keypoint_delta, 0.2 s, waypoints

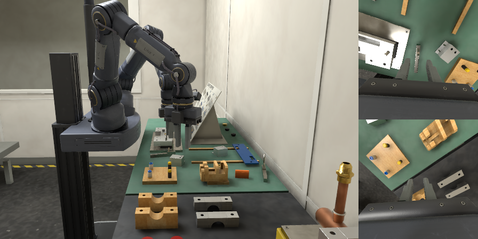R 11 290 862, 0 100 0, 88 0 -48, 23. L -41 348 1166, 0 100 0, 26 0 -97, 37. Base. Camera 449, 0 24 97, 100 0 0

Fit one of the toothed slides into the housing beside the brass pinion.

R501500501 L500550500500500500500500500 B500500500
